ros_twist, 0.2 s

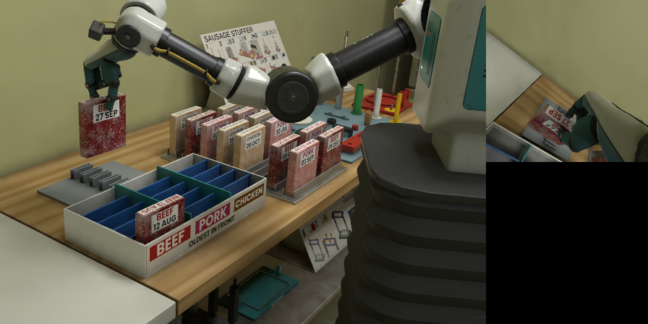R 664 -176 250, -2 0 -100, 87 -50 -1, 8, tips 16 30 124, 15 62 125, 6 45 63, -10 43 56, -22 42 51. Base. Camera 294 992 638, 6 -92 -39, -99 -9 6

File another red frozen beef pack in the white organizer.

twist: {linear: {x: 0.002, y: 0.005, z: 0.001}, angular: {x: 0.00, y: 0.00, z: 0.00}}
gripper: {position: 0.000}
thumb: {thumb_x: 0.000, thumb_y: 0.000, thumb_z: 0.000}
index: {index_x: 0.000, index_y: 0.000, index_z: 0.000}
middle: {middle_x: 0.000, middle_y: 0.000, middle_z: 0.000}
ring: {ring_x: 0.000, ring_y: 0.000, ring_z: 0.000}
little: {little_x: 0.000, little_y: 0.000, little_z: 0.000}
cmd_vel: {linear: {x: 0.000, y: 0.000}, angular: {z: 0.00}}
